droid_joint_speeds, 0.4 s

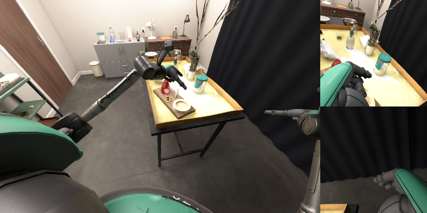R joints 10 13 10 120 -4 -74 82, 540 -351 261, 73 28 -62, 35 -94 -1, 96, tips 15 -12 123, 21 106 124, 4 106 125, -13 107 122, -28 104 102. L joints 36 38 -29 116 38 -64 84, 542 82 324, 27 -74 -62, -94 -35 0, 71, tips 15 12 123, 15 -104 124, 6 -44 74, -10 -40 66, -22 -39 60. Torso joints 433. Base. Head 20 44. Camera 78 27 592, 67 25 -70, 34 -94 0

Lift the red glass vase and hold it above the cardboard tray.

[0.01, 0.00, 0.00, -0.01, 0.00, 0.00, 0.00, 0.00, 0.000, 0.000, 0.000, 0.000, 0.000, 0.000, 0.000, 0.000, 0.000, 0.000, 0.000, 0.000, 0.000, 0.000, 0.000, 0.01, -0.01, -0.01, -0.01, 0.00, 0.00, 0.00, 0.26, 0.000, 0.000, 0.000, 0.000, 0.000, 0.000, 0.000, 0.000, 0.000, 0.000, 0.000, 0.000, 0.000, 0.000, 0.000, 0.000, 0.048, 0.243, -0.369, 0.00, 0.00]
